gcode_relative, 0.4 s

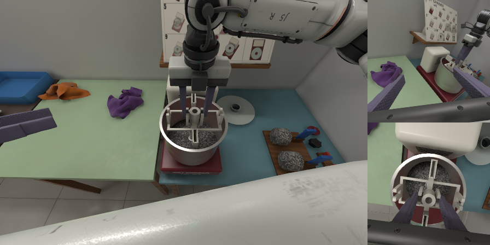R 393 -96 278, 0 -1 -100, -20 -98 1, 55. L 389 276 346, 51 -79 -34, -66 -62 42, 128. Base. Camera 141 -13 595, 56 -11 -82, -19 -98 0

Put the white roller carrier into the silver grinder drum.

T1 G91 G1 X0.1 Y1.3 Z-6.3 A0.2 B0.0 C-0.1 S44.4
